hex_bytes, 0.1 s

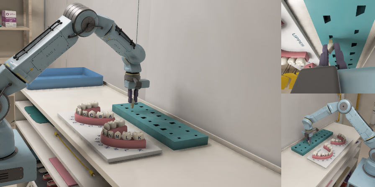R -18 387 1486, 0 100 0, 87 0 49, 15. Base. Camera 471, 1 23 97, 100 -6 0

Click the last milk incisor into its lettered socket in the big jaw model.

7777767557FB80285DFF1800800800
